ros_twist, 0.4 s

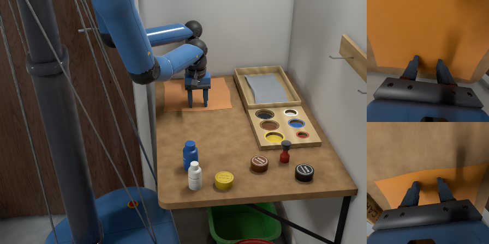R 380 91 13, 1 0 -100, -99 17 0, 46. L 414 279 13, 0 0 -100, -98 18 0, 46. Base. Camera 32 -1314 862, 17 82 -54, 97 -22 -4

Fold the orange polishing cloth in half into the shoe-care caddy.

right_twist: {linear: {x: 0.000, y: 0.000, z: 0.010}, angular: {x: 0.02, y: 0.01, z: -0.01}}
right_gripper: {position: 0.029}
left_twist: {linear: {x: 0.000, y: -0.002, z: 0.010}, angular: {x: 0.02, y: 0.00, z: -0.01}}
left_gripper: {position: 0.031}
cmd_vel: {linear: {x: 0.000, y: 0.000}, angular: {z: 0.000}}
